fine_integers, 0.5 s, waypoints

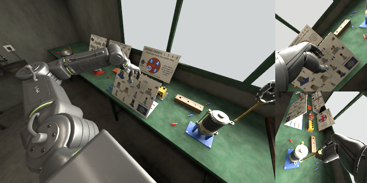R 587 -168 395, 0 0 -100, 56 83 0, 3, tips 13 27 104, 13 49 106, 5 37 57, -8 35 50, -18 33 45. L 454 357 317, 0 0 -100, -98 17 0, 33, tips 12 -16 105, 20 -62 105, 5 -63 106, -8 -34 55, -18 -33 50. Base. Camera 116 53 663, 55 45 -70, 64 -77 0
58677,-16836,39544,-9169,-30002,-8,303,1318,2739,10405,1322,4909,10550,533,3694,5690,-803,3503,4981,-1813,3348,4538,45383,35707,31744,20154,-24051,21,3340,1243,-1626,10468,1969,-6185,10517,488,-6267,10557,-809,-3384,5514,-1816,-3299,5025,0,0,0

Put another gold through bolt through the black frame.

58663,-16969,37850,-9169,-29999,-9,0,1218,3239,10305,1405,4373,10387,528,3688,5672,-806,3512,4970,-1798,3348,4531,45394,35714,31735,20146,-24042,11,3395,1229,-1628,10471,1965,-6178,10518,491,-6272,10554,-810,-3353,5458,-1803,-3299,5036,9,5,0
